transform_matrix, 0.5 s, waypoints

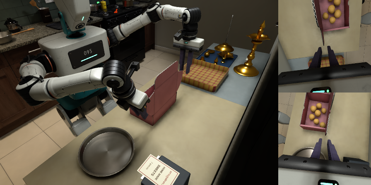R 582 -71 139, -3 41 -91, 100 7 0, 22. L 557 285 167, 0 0 -100, -100 -7 0, 23. Camera 923 -416 613, -56 56 -60, 73 68 -5
right matrix: -0.066 0.997 -0.032 0.582 0.909 0.074 0.410 -0.071 0.411 -0.002 -0.912 0.139; gripper: 0.022
left matrix: 0.074 -0.997 0.001 0.557 -0.997 -0.074 -0.002 0.285 0.002 0.000 -1.000 0.167; gripper: 0.023

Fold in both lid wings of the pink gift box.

right matrix: -0.073 0.996 -0.043 0.581 0.911 0.084 0.404 -0.041 0.406 -0.010 -0.914 0.139
left matrix: 0.134 -0.991 -0.018 0.558 -0.991 -0.133 -0.006 0.240 0.003 0.018 -1.000 0.167
